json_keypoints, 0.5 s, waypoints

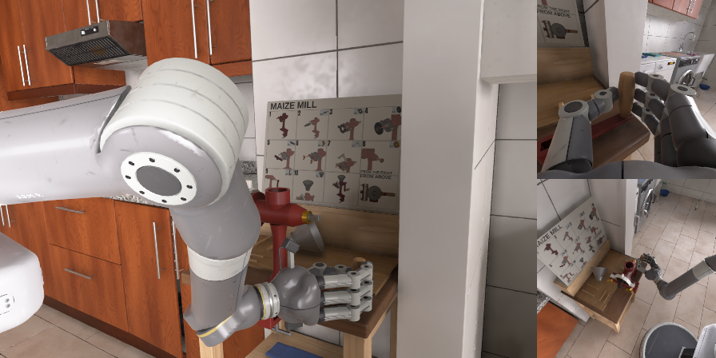R 623 -295 67, 90 -43 -1, -43 -90 -1, 20, tips 0 -23 175, 30 19 178, 0 20 178, -30 19 178. Base. Camera 10 -628 389, 73 66 -18, 66 -75 -4
{"arm": {"points": [514.6, -243.2, 67.3, 631.4, -277.2, 66.9, 614.0, -313.3, 66.4], "thumb": [0.0, -23.2, 175.2], "index": [30.3, 18.7, 177.6], "middle": [0.0, 20.3, 178.1], "ring": [-30.3, 18.6, 178.0]}, "base": [0.0, 0.0, 0.000]}

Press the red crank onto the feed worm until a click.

{"arm": {"points": [508.7, -258.1, 92.7, 624.9, -288.4, 81.2, 615.7, -310.9, 74.8], "thumb": [0.0, 7.0, 160.8], "index": [30.3, 4.0, 171.9], "middle": [0.0, 3.3, 172.2], "ring": [-30.3, 2.6, 172.1]}}
